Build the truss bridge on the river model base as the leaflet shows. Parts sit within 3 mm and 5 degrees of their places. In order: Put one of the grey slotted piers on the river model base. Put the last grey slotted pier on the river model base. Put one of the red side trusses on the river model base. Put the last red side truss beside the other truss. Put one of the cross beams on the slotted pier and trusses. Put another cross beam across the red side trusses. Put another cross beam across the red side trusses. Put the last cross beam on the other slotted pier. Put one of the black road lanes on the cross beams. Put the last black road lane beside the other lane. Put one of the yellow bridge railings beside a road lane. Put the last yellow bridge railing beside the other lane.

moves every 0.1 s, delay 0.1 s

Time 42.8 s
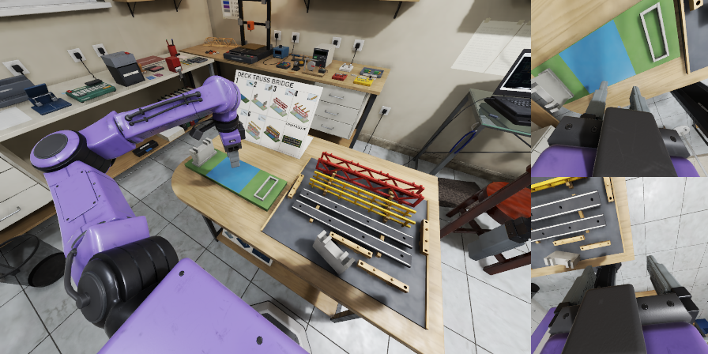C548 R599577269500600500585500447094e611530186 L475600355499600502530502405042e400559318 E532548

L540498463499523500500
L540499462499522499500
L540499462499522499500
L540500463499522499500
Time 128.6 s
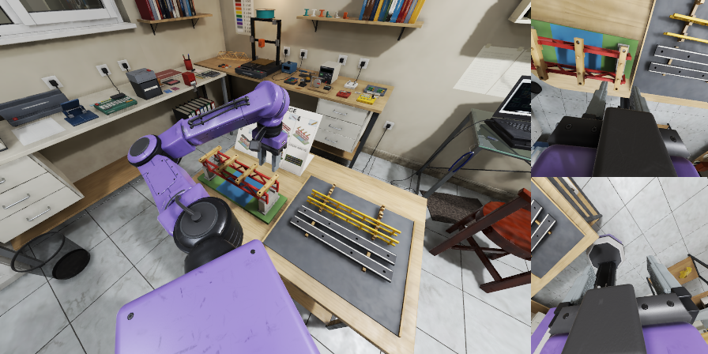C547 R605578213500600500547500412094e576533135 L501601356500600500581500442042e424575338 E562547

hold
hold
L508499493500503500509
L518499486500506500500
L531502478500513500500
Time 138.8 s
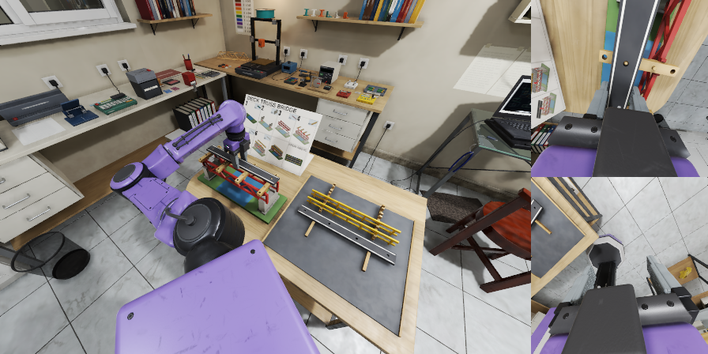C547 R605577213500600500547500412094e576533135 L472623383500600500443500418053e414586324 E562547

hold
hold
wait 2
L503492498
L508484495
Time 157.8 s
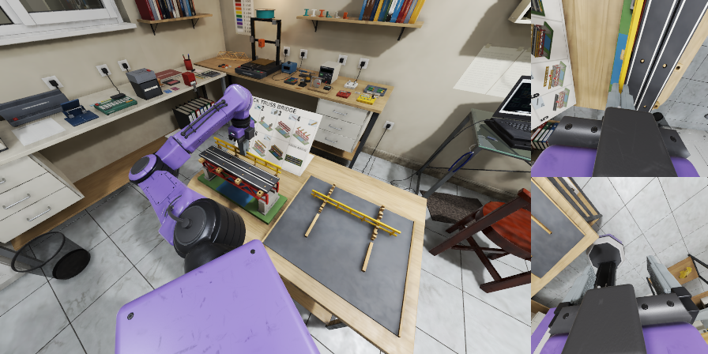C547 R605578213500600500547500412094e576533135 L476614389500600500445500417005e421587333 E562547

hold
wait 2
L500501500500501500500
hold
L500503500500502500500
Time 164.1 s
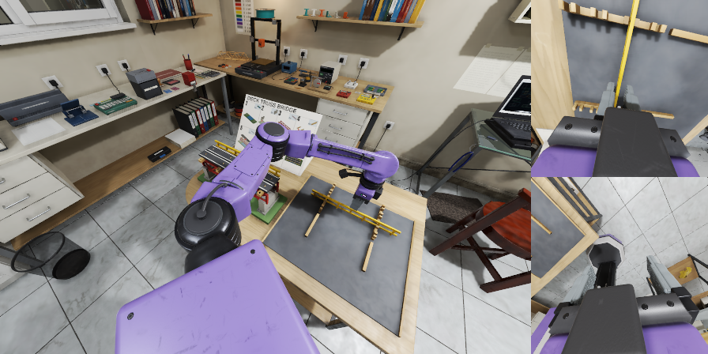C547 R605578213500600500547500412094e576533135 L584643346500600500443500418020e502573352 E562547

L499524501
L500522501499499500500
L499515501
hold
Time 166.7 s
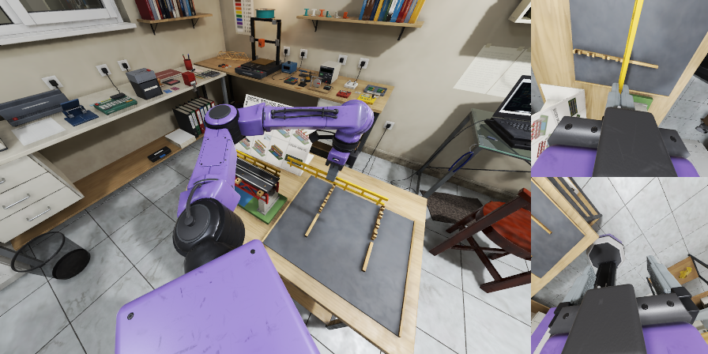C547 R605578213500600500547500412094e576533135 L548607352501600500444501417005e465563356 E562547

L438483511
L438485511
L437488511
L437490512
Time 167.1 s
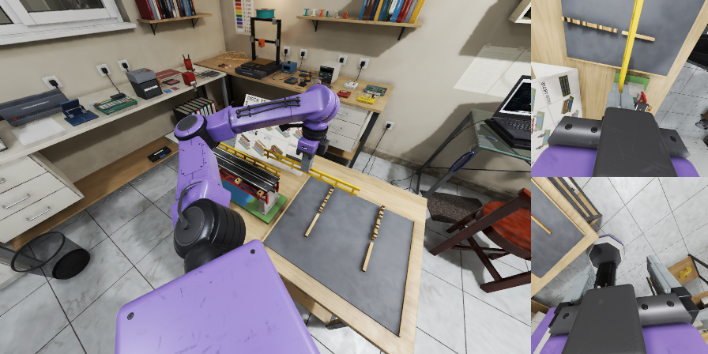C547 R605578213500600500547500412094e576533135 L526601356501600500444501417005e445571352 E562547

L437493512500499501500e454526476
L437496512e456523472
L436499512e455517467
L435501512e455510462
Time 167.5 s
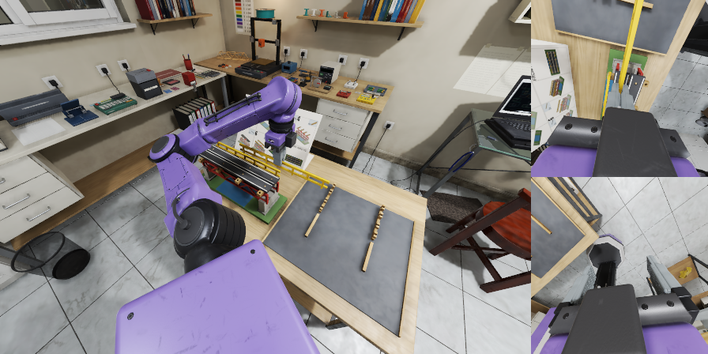C547 R605577213500600500547500412094e576533135 L503599360502600500445501417005e429580342 E562547

L436503511e455502457
L436506511e460499455
L437511511e464500453
L439516511e469501453
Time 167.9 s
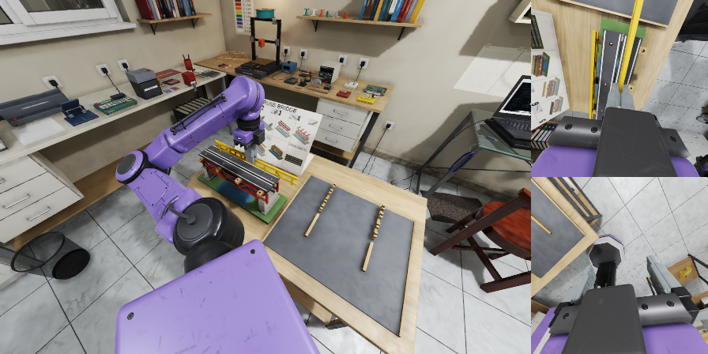C547 R605577213500600500547500412094e576533135 L480601364501600500444500417005e414581326 E562547

L445521510e476505457
L453525509e483512463
L468524506
L482521504
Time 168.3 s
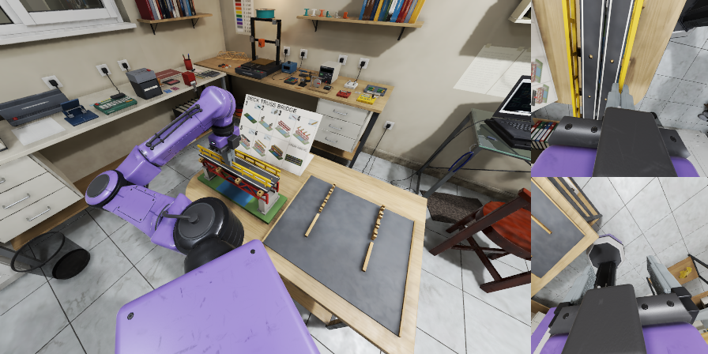C547 R605578213500600500547500412094e577533135 L463610367501600500445500417005e408585312 E562547

L492514502e497505491
L496508501e497499494
hold
hold
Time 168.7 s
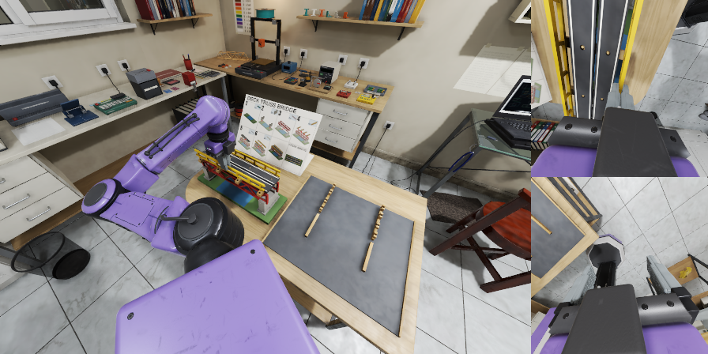C547 R605578213500600500547500412094e576533135 L461613368500600500445500417005e407586310 E562547

hold
hold
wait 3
L500501500
L500502500500501500500
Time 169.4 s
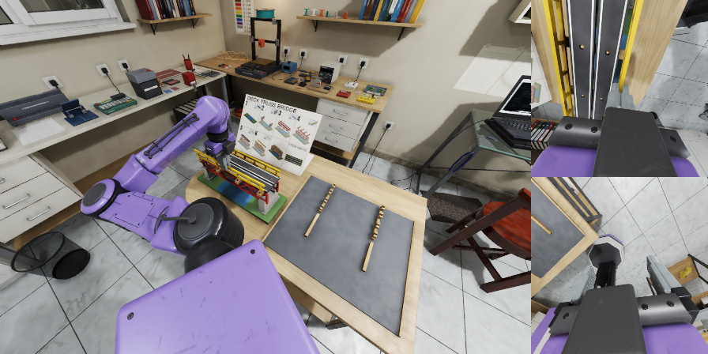C547 R605578213500600500547500412094e576533135 L461614368500600500445500417005e407586310 E562547

L500503500
L499504500500502500500
L499504500
L500505500
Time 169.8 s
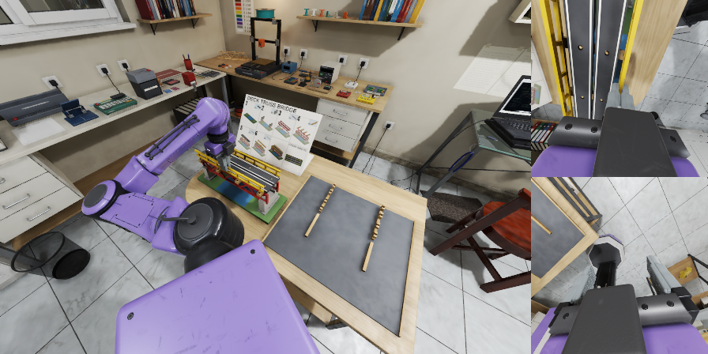C547 R605578213500600500547500412094e576533135 L460615368500600500443500418005e407587309 E562547

L500505500
L500505500
L500504500
L500505500
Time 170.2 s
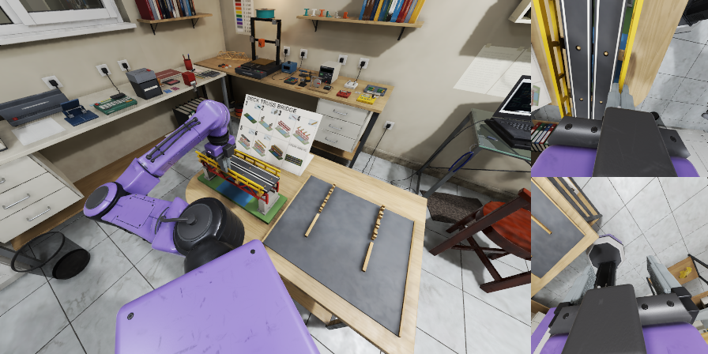C547 R605578213500600500547500412094e576533135 L460617368500600500443500418005e407589309 E562547

L500505500
L500505500
L500503500
L500502500
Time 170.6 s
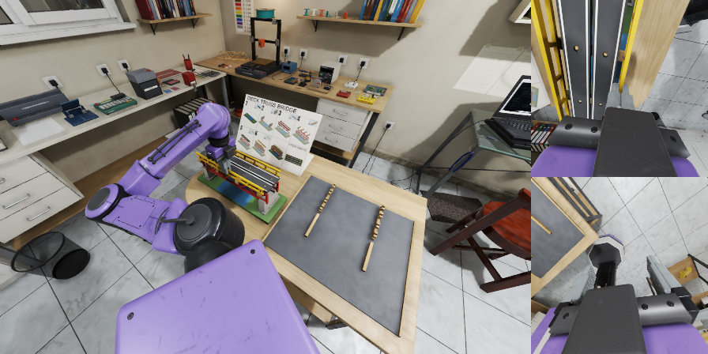C547 R605578213500600500547500412094e576533135 L460618368500600500443500418005e407590309 E562547

hold
hold
L500501500500500500537
L500500500
hold
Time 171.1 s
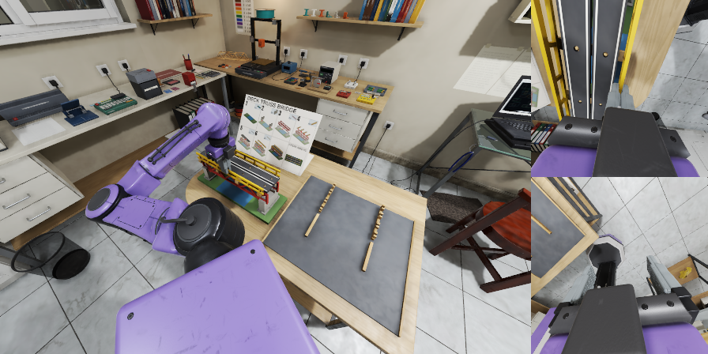C547 R605578213500600500547500412094e576533135 L460618368500600500443500418019e407590309 E562547

hold
hold
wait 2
L499491499
L498481498
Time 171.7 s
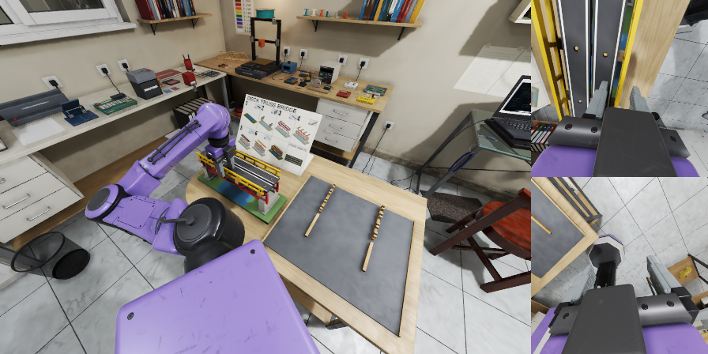C547 R605578213500600500547500412094e576533135 L460618368500600500443500418042e407590309 E562547

L496469494
L494460491
L493454489
L493453488
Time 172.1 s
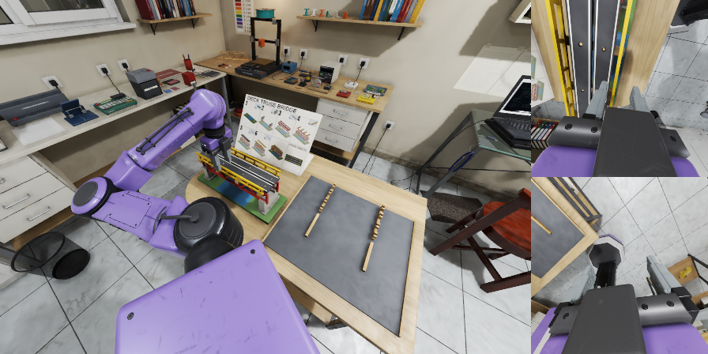C547 R605578213500600500547500412094e576533135 L458604365500600500443501418042e405579307 E562547

L493461489
L494471491
L496484495
hold
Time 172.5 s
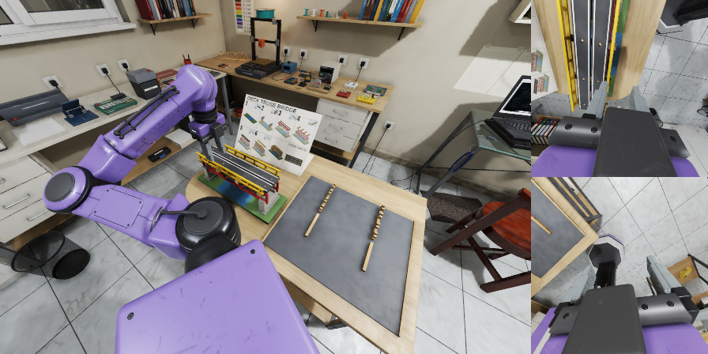C547 R605578213500600500547500412094e576533135 L456592362500600500443500418042e404570305 E562547

hold
L500500500
hold
hold
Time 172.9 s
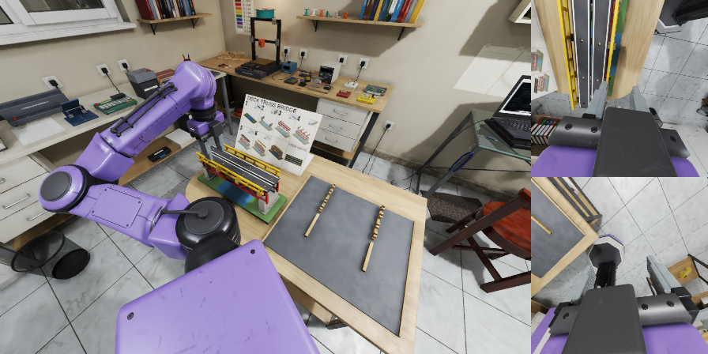C547 R605578213500600500547500412094e576533135 L456592362500600500443500418042e404569304 E562547

hold
hold
hold
hold
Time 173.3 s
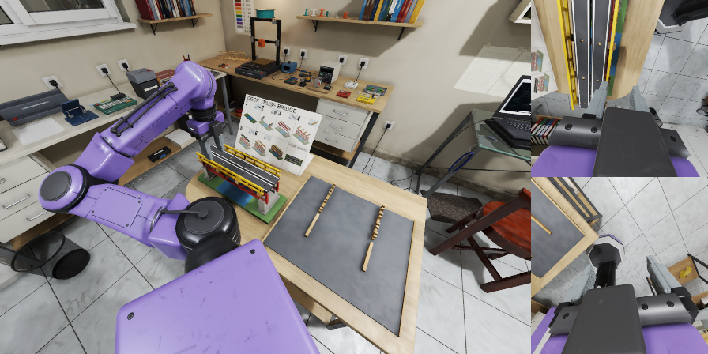C547 R605578213500600500547500412094e576533135 L456592362500600500443500418042e404569304 E562547

hold
hold
hold
hold
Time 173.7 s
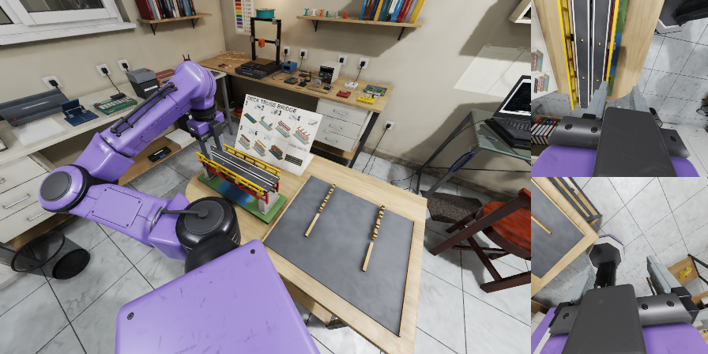C547 R605578213500600500547500412094e576533135 L456592362500600500443500418042e404569304 E562547

done
